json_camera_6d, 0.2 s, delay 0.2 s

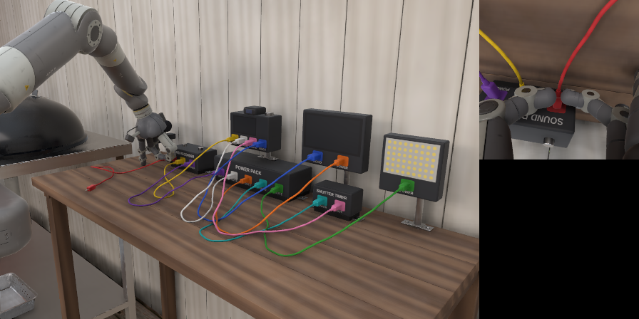R -257 0 1397, 34 85 41, -72 -6 70, 5, tips 0 -16 158, 30 107 171, 0 12 161, -30 99 175. Base. Camera 392, 0 -97 -25
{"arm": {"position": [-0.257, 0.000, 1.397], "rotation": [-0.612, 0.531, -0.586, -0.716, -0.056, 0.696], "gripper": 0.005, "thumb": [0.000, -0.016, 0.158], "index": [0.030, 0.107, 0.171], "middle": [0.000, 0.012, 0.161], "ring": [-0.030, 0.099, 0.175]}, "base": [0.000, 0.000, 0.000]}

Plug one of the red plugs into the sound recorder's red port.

{"arm": {"position": [-0.296, -0.014, 1.349], "rotation": [-0.685, 0.517, -0.514, -0.634, -0.075, 0.770], "gripper": 0.016, "thumb": [0.000, -0.021, 0.158], "index": [0.030, 0.112, 0.168], "middle": [0.000, 0.019, 0.161], "ring": [-0.030, 0.108, 0.170]}, "base": [0.000, 0.000, 0.000]}
